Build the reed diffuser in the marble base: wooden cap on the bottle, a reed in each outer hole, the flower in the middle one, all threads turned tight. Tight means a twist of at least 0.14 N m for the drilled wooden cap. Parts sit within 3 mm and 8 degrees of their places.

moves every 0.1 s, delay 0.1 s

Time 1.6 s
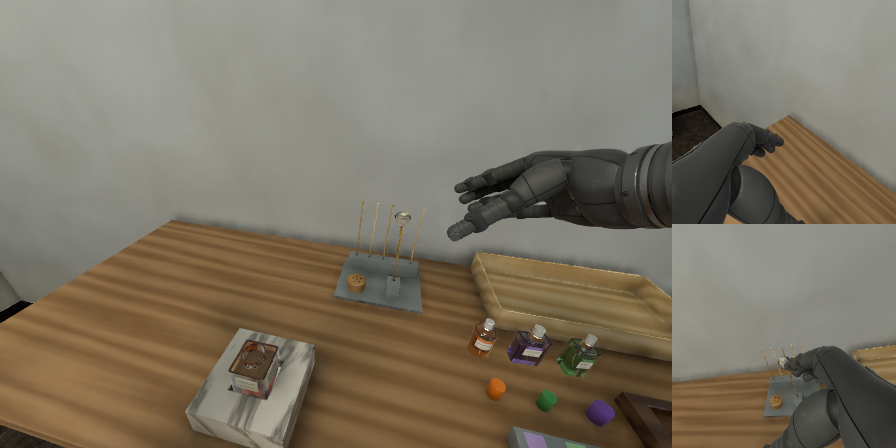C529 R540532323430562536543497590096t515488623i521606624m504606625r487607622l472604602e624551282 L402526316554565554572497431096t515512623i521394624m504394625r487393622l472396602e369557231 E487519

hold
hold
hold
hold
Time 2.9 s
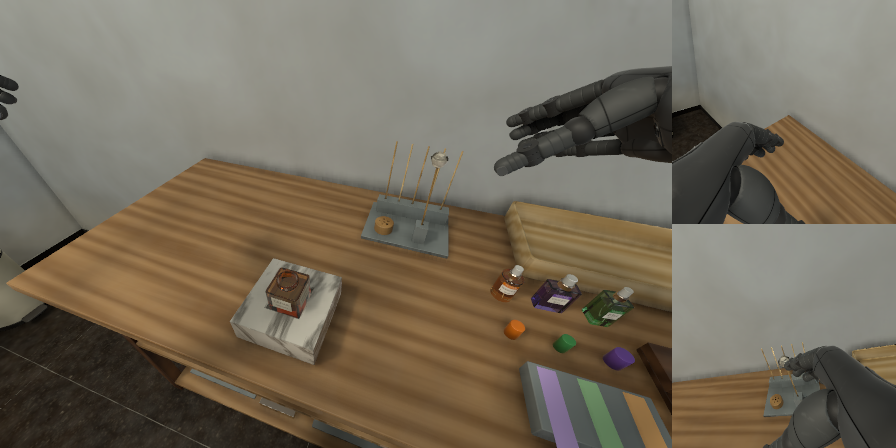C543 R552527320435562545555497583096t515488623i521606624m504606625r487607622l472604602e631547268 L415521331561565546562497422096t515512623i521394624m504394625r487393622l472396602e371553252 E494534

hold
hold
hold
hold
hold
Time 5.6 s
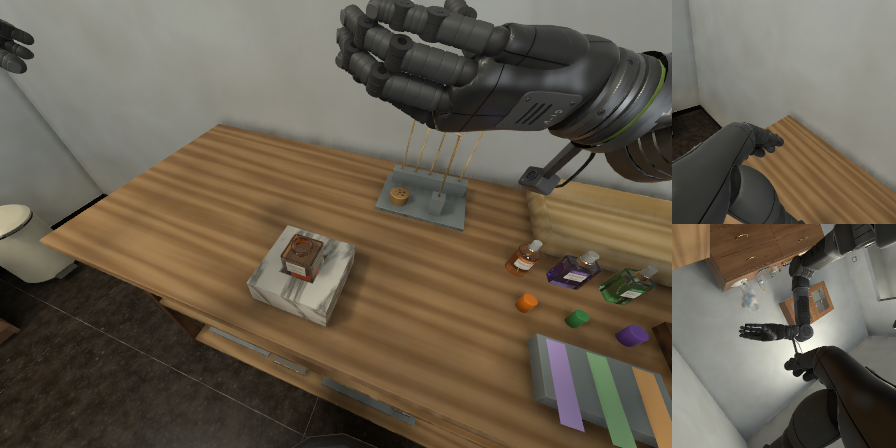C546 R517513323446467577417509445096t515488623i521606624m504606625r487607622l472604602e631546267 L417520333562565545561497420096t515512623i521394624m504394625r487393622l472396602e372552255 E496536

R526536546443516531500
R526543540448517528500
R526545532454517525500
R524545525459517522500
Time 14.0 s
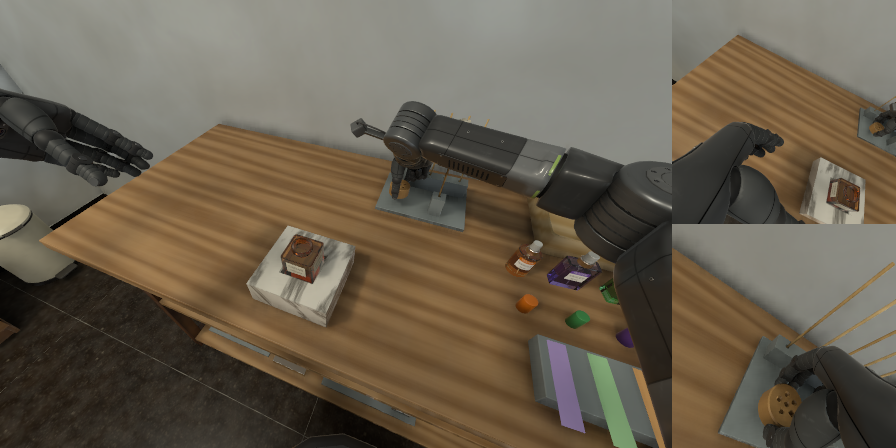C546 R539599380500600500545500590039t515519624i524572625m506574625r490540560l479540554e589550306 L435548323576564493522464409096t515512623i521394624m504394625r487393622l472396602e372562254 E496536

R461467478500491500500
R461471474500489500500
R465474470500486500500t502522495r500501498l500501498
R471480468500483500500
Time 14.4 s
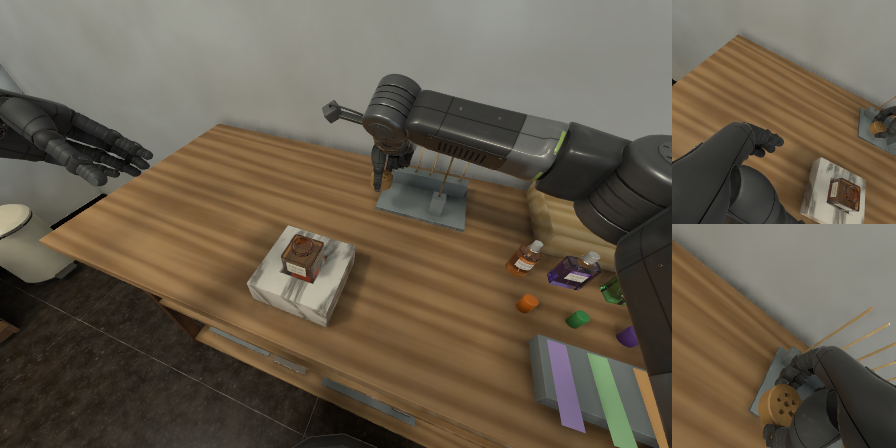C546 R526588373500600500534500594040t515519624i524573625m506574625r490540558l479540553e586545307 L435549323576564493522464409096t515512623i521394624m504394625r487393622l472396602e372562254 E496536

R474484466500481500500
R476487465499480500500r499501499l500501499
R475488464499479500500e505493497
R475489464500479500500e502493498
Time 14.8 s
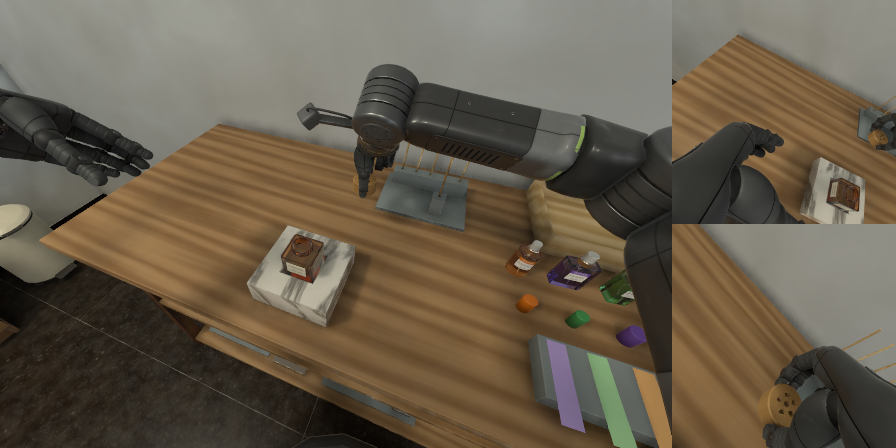C546 R514582358501600500505500600040t516519624i524573625m506574625r490541556l478541551e587542306 L435548323576564493522464409096t515512623i521394624m504394625r487393622l472396602e372562254 E496536

R475491464500480501500t501522495r500502499e503495498
R475494464499480501500
R476496464499480500500
R476498464500480500500
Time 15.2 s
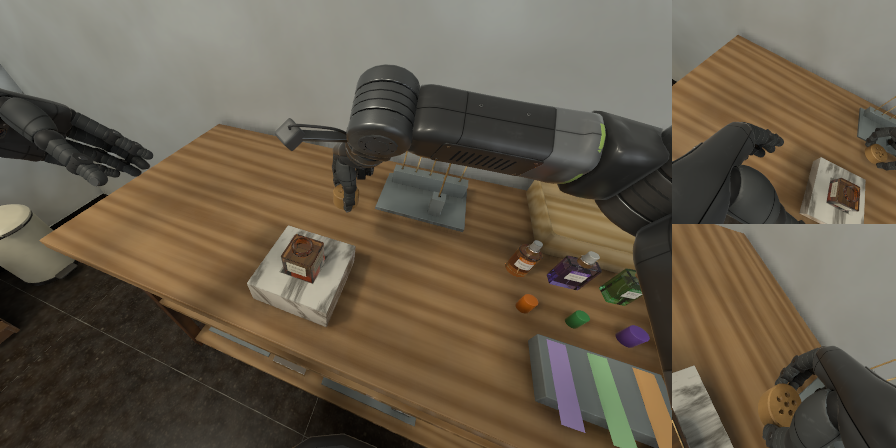C546 R506580346500600500482500598040t516519624i524573625m506574625r490543556l478542550e588540306 L435548323576564493522464409096t515512623i521394624m504394625r487393622l472396602e372562254 E496536

R476499465500480500500
R477500466499481501500
R478500470499483501500
R481502473500486501500
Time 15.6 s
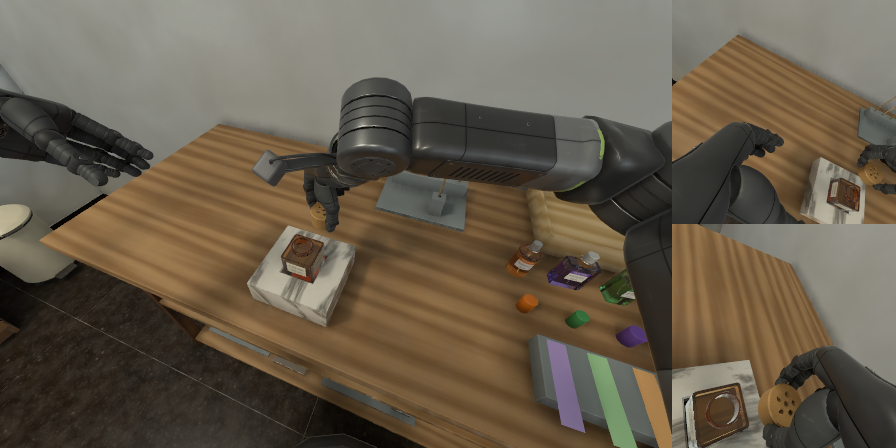C546 R495580332500600500454500589040t516519624i524573625m506574625r490543556l478542550e585541307 L435549323576564493522464409096t515512623i521394624m504394625r487393622l472396602e372562255 E496536

R484504479500490500500e491499503
R486505482500492500500
R489504487500483500500
R495502492500466500500
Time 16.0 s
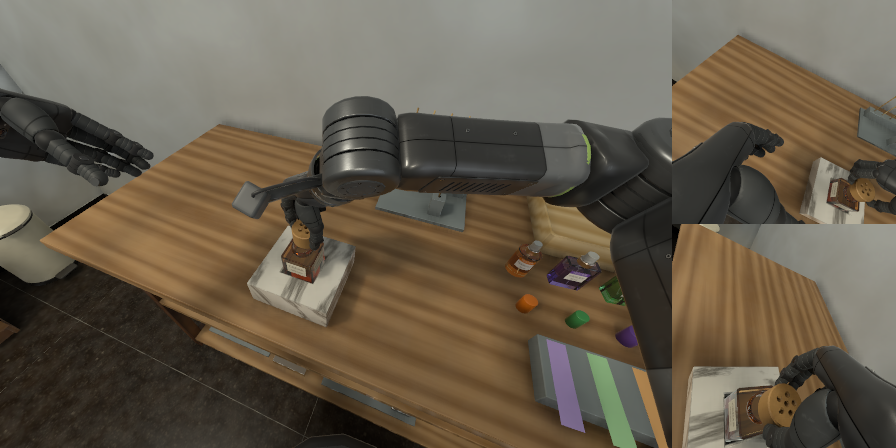C546 R489582325500600500441500581040t516519624i524573625m506574625r490543556l478542550e583542308 L435549323576564493522464409096t515512623i521394624m504394625r487393622l472396602e372562255 E496536

R500500498499453501500
R503499500499448501500
R502499500500447501500
R500498500500446501500
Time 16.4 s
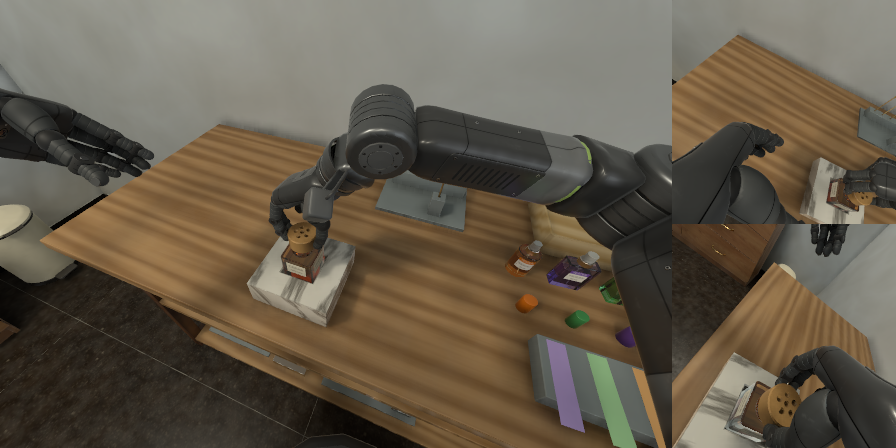C546 R489582324501600499404501529040t516519624i524573625m506574625r490543556l478542550e587549307 L435549323576564493522464409096t515512623i521394624m504394625r487393622l472396602e372562255 E496536

R500499500500445501500
R500499499500443501500
R501499499500443501500e461508511
R501498499500442501500
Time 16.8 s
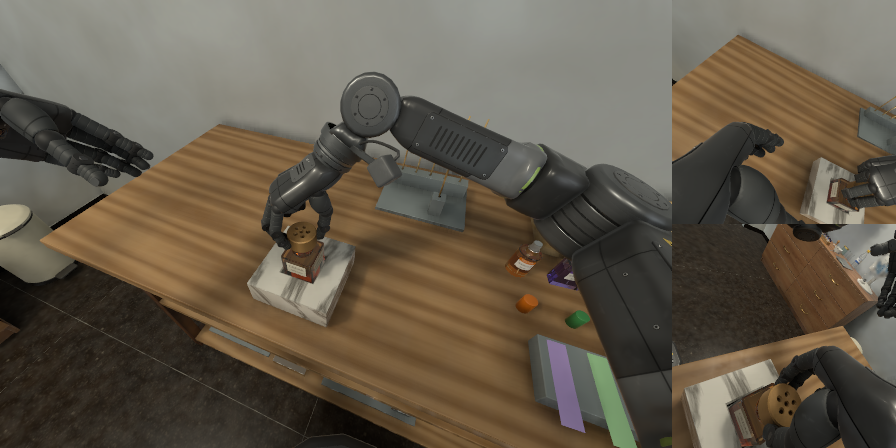C546 R488582324500600499410500456040t516519624i524573625m506574625r490543556l478542550e577556310 L435549323576564493522464409096t515512623i521394624m504394625r487393622l472396602e372562254 E496536

R501498499501442500500
R501499498501441500500e447483505
R501499498501441500500e449465501
R502499500501442500500e452458496
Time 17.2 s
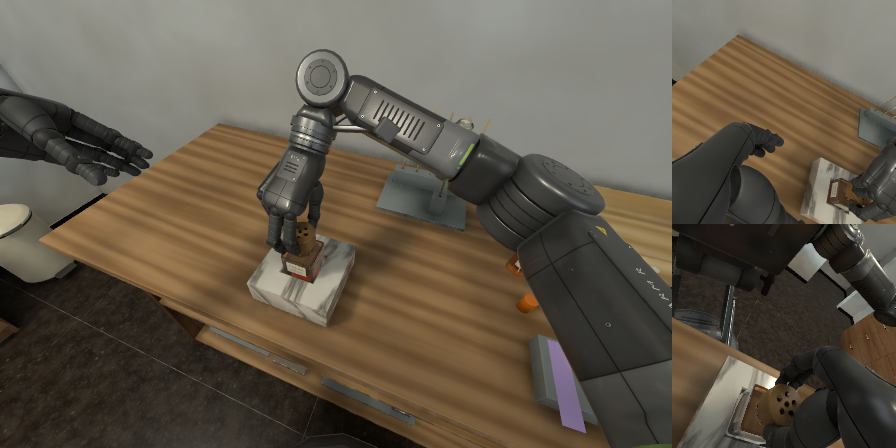C546 R489582324500600500466500406040t516519624i524573625m506574625r490543556l478542550e558550312 L435548323576564493522464409096t515512623i521394624m504394625r487393622l472396602e372562254 E496536

R501499500500447500500e454462492
R501499500500466500500
R501498499
hold
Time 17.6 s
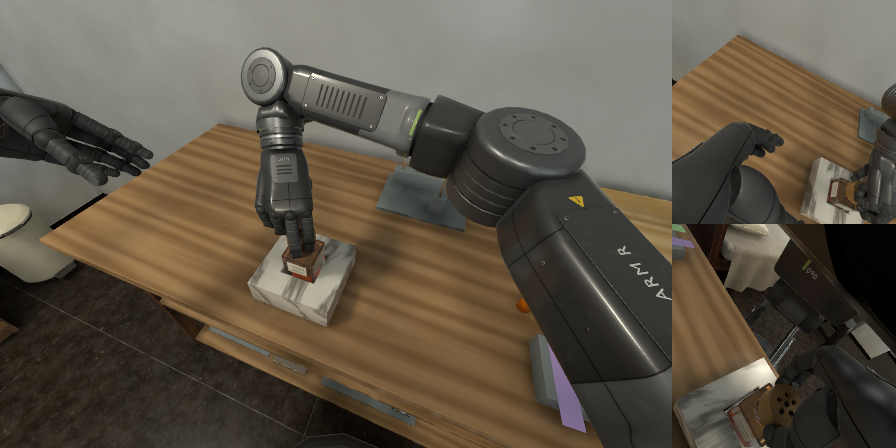C546 R489582324500600500515500401040t516519624i524573625m506574625r490543556l478542550e547540310 L435548323576564493522464409096t515512623i521394624m504394625r487393622l472396602e373562255 E496536

R502499499
hold
R501500500
R503502502
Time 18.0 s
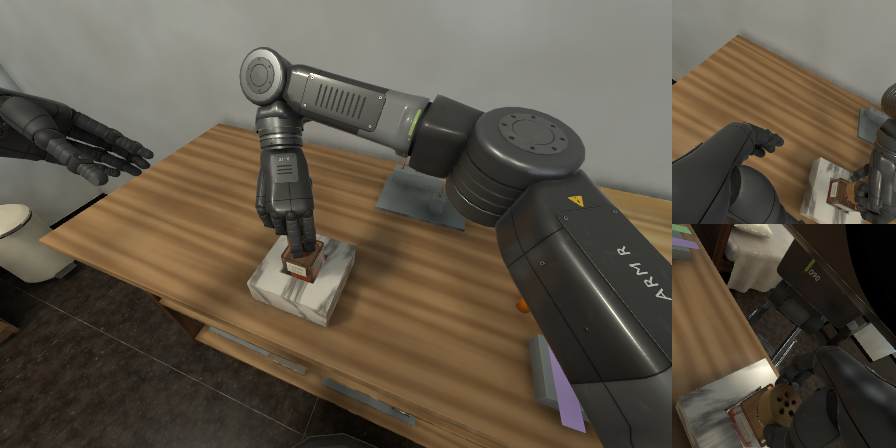C546 R489582324500600500515500401040t516519624i524573625m506574625r490543556l478542550e546540310 L435548323576564493522464409096t515512623i521394624m504394625r487393622l472396602e372562255 E496536

R504504503
R503506502
R502506500
R501506499
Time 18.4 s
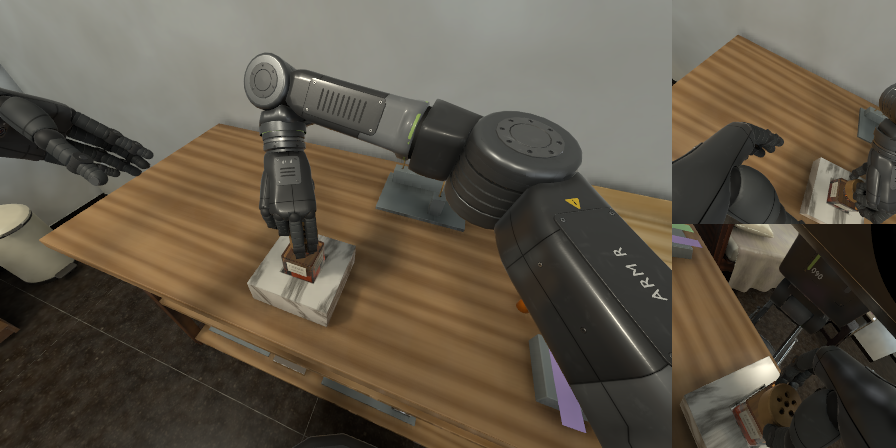C546 R489584325500600500515500401040t516518624i524573625m506574625r490543556l478542550e547541311 L435548323576564493522464409096t515512623i521394624m504394625r487393622l472396602e372562255 E496536

R501505499500513500500e510502501
R502505499501533500500e529502503
R502505499501551500500e548502503
R503505499500557500500e556501500
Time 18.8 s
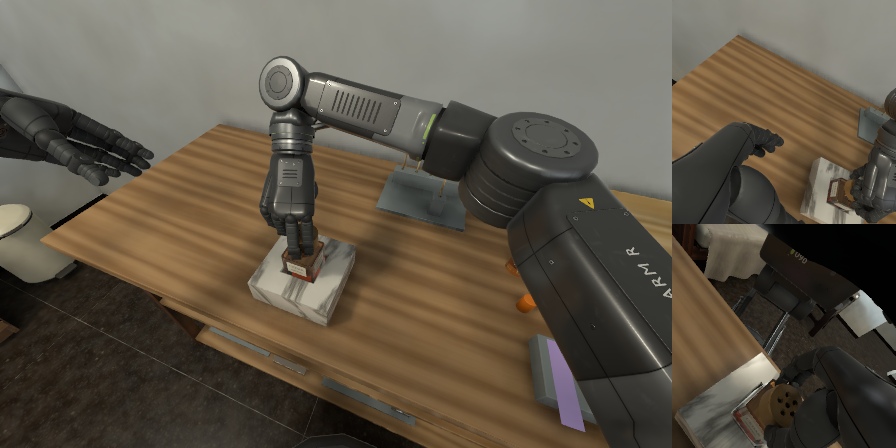C546 R490585325500600501480501402039t513518624i524572625m506574625r490543556l478542550e556541312 L435549323576564493522464409096t515512623i521394624m504394625r487393622l472396602e372562255 E496536

R502504498500558500500e557498496
R501503498500558500500e557493491
R501503498501558500500
R501503498500559501500e546479484
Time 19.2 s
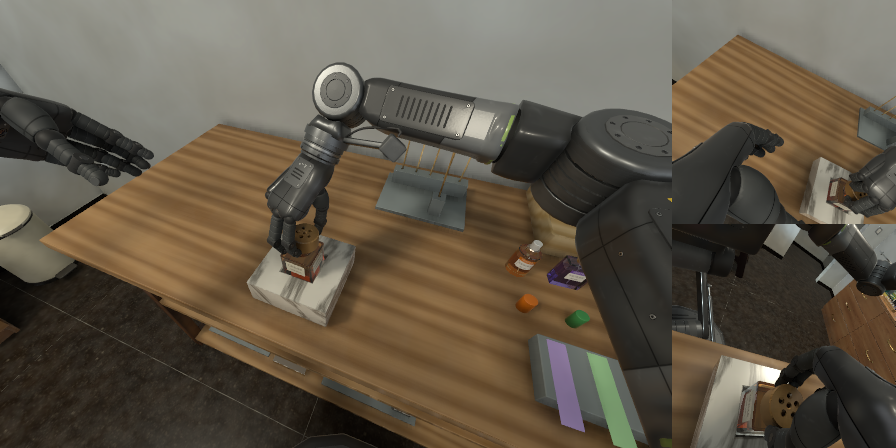C546 R490585325501600500418501443040t513518624i524572625m506574625r490543556l478542550e577538309 L435548323576564493522464409096t515512623i521394624m504394625r487393622l472396602e372562255 E496536

R501503498500556501500
R501503498500552501500t505523495
R501503498501548500500e511454479
R500503498500544500500e494441476
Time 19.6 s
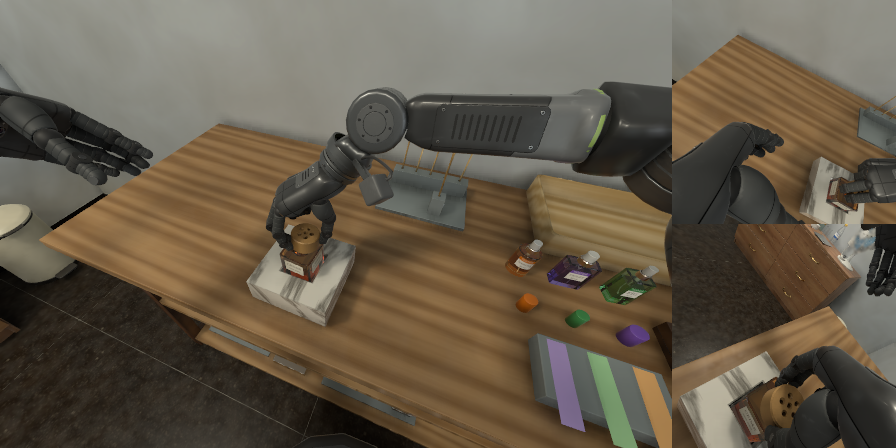C546 R489585324500600500400500508039t514518624i524572625m506574625r490543556l478542550e587525302 L435548323576564493522464409096t515512623i521394624m504394625r487393622l472396602e372562255 E496536

R501503498500540500500
R501503498500538500500
R501503499500537500500
R501503499500537500500e465462480
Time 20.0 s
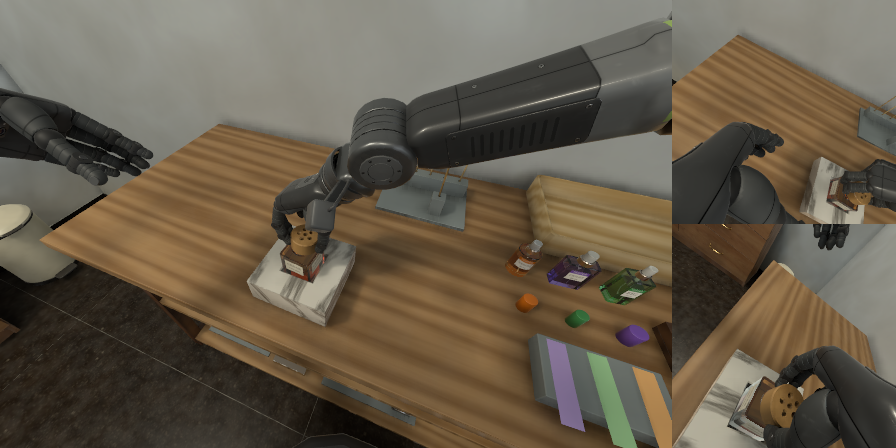C546 R489585324500600500417500556040t515518624i524572625m506574625r490543556l478542550e578503292 L435548323576564493522464409096t515512623i521394624m504394625r487393622l472396602e372562255 E496536

R501504499500537499500e475485494
R501504499500543499500e476498504
R501504500500551500500e472509513
R500503500500556500500e466518520
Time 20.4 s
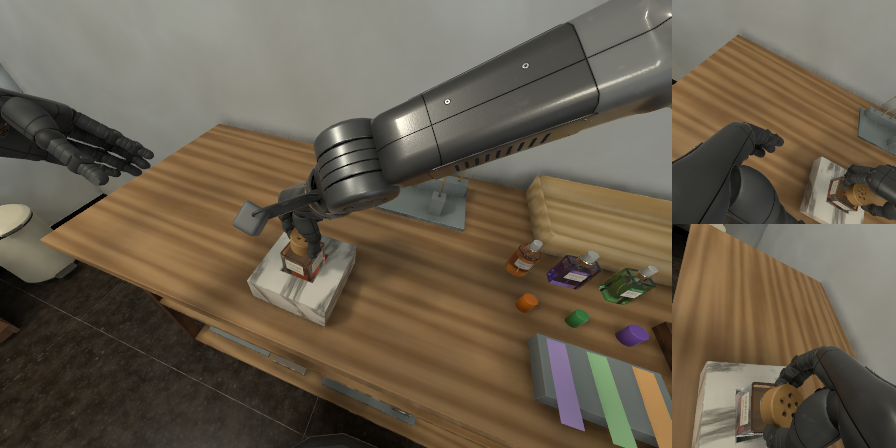C546 R489585324500600500458500591040t515518624i524572625m506574625r490543556l478542550e569499291 L435548323576564493522464409096t515512623i521394624m504394625r487393622l472396602e372562255 E496536

R500503500500559500500
R500503500500558499500
R501503499500558499500
R500500499500558499500e456522512
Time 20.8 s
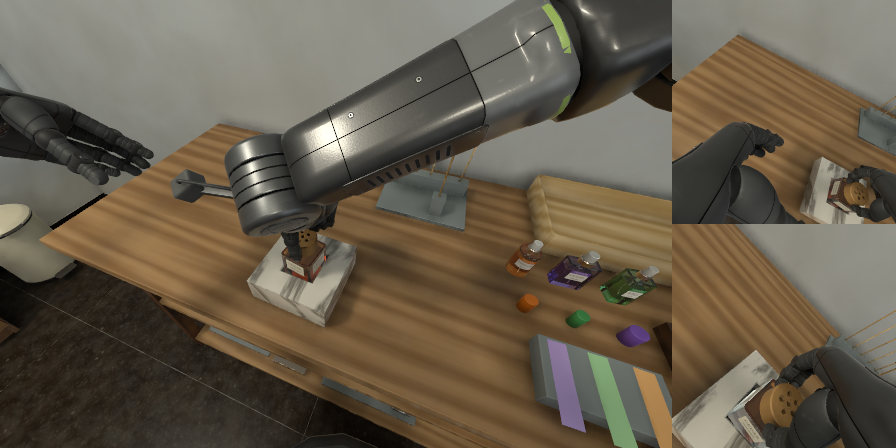C546 R488586324500600500533500594039t516519624i524573625m506574626r490543556l478542550e552503294 L435548323576564493522464409096t515512623i521394624m504394625r487393622l472396602e373562255 E496536

R501500500500558500500e468544525
R501500501500557500500e477559531
R502501501501557500500e478559526
R502500500500557499500e475538512
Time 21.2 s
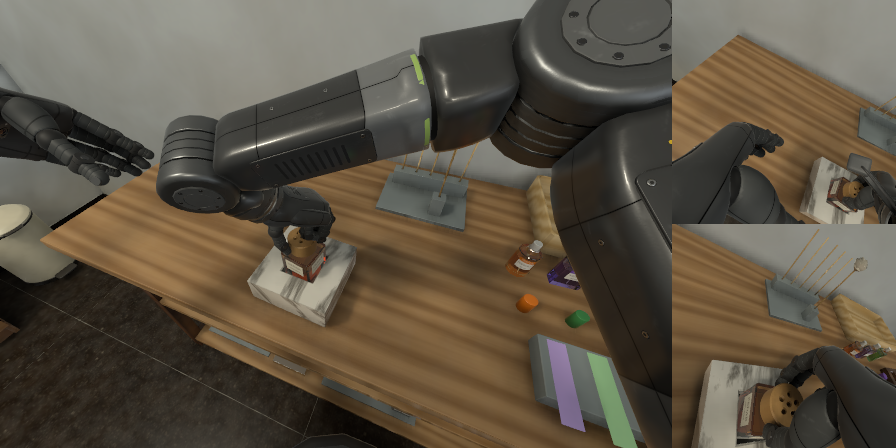C546 R488586325499600500589501546039t516519624i523573625m506574626r490543556l478542550e542522304 L435549323576564493522464409096t515512623i521394624m504394625r487393622l472396602e372562255 E496536

R502500500500555499500e474514499 Le500500500
R501500500500539499500
hold
hold
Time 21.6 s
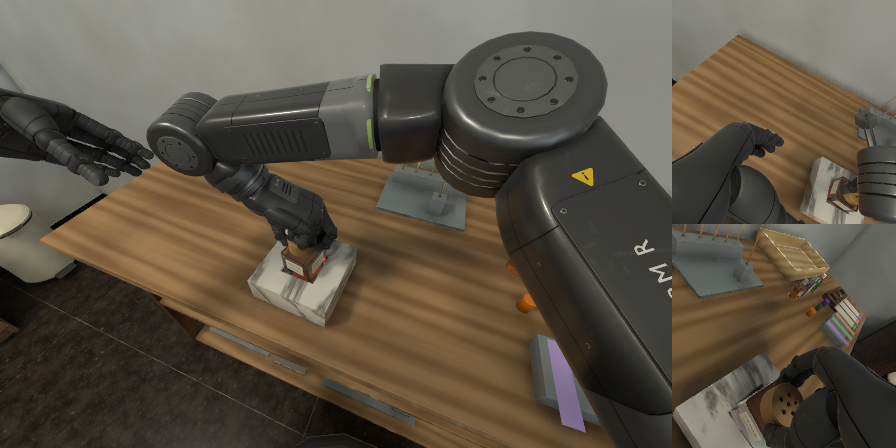C546 R489586325500600500600500495039t516519624i523573625m506574626r490543556l478542550e536525304 L435548323576564493522464409096t515512623i521394624m504394625r487393622l472396602e373562255 E496536

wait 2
Rt501512498i499495499m500493498
Rt500501500i500499500m500499500
Rt500499500i500501500m500501500
Rt500499500i500501500m500501500
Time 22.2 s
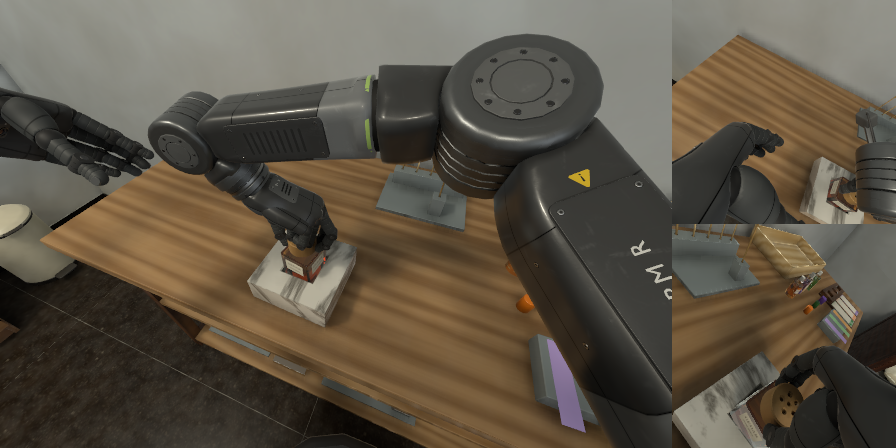C546 R489586325500600500600500494041t515518624i524574626m506575626r490543556l478542550e535525304 L435548323576564493522464409096t515512623i521394624m504394625r487393622l472396602e372562255 E496536

Rt500498500i500502500m500502500
Rt500498500i500503500m500502500
Rt500493500i500509500m500508499r500499502l500499501
Rt500494500m500507499r500498506l501498505
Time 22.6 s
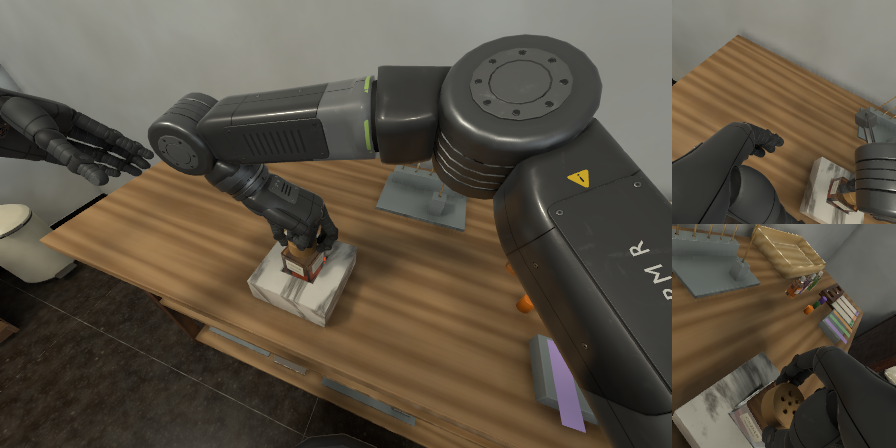C546 R489587325500600500600500495047t515516624i524577626m506578626r490543556l478542550e535525304 L435548323576564493522464409096t515512623i521394624m504394625r487393622l472396602e373562255 E496536

Ri500505500r500499505l500499504
Rm500501500r500499503l500500505
R501499499500491500500r500498504l500499504
R502498499500471500500l501499504e511497502
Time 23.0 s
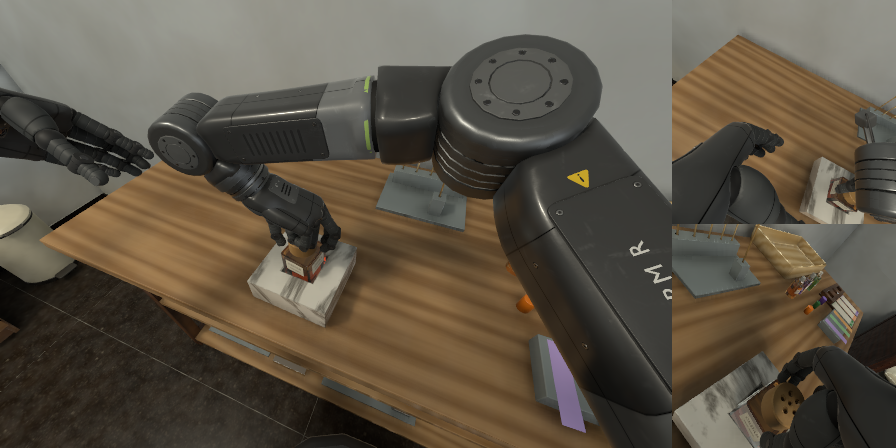C546 R489587325500600500600500498058t515510624i524583626m506584625r490540562l478540557e535525304 L435548323576564493522464409096t515512623i521394624m504394625r487393622l472396602e372562255 E496536

R502498498500452500500r500499503e522502507
R502498498500443500500r500500502 Le500499500
R502499498500441501500e530481498
R502497499500442501500r500501501e534472493
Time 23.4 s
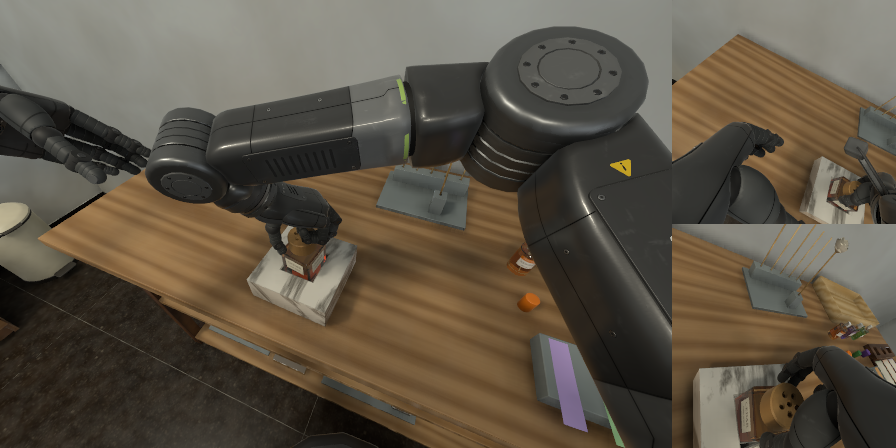C546 R489586325500600500578500562058t515510624i524583626m506584625r490539565l479539559e545522305 L436548323576564493522464409096t515512623i521394624m504394625r487393622l472396602e372562254 E496536

R502500497500442500500
R502500498500442500500
R502499499500442500500
R502499499500442500500
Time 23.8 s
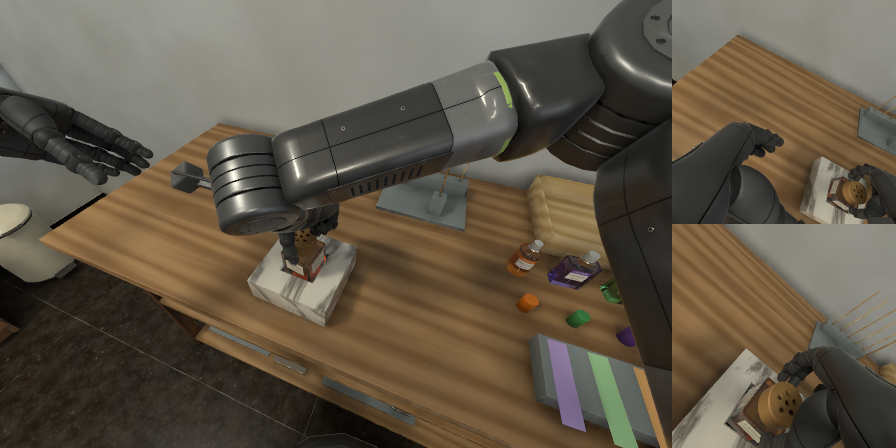C546 R489586325500600500512500599058t515510624i524583626m506584625r490540566l479539559e563519305 L435548323576564493522464409096t515512623i521394624m504394625r487393622l472396602e372562255 E496536

R502499498500442500500
R502499498500442500500
R502499498499444501500e547521495
R502499499499448501500
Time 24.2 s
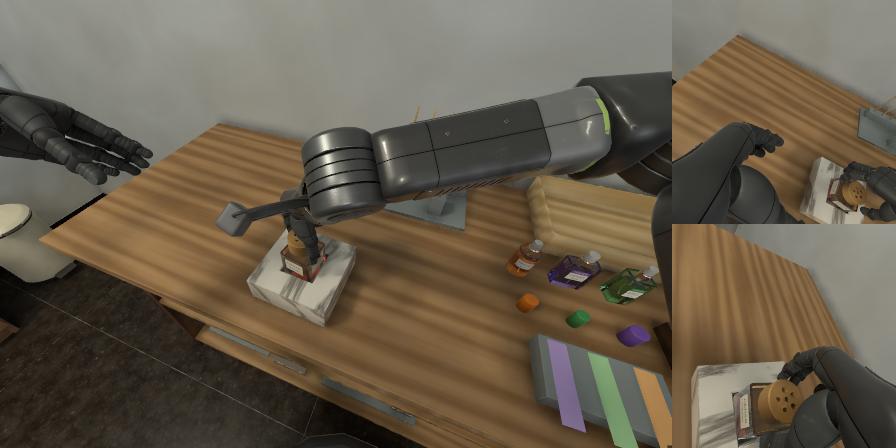C546 R489586324501600500439501580058t515510624i524583626m506584625r490540566l479539559e583527304 L435548323576564493522464409096t515512623i521394624m504394625r487393622l472396602e372562254 E496536

R501499500500452501500
R501500500500454500500
R501499500500455500500e506537507
R501498500500454500500e497546511
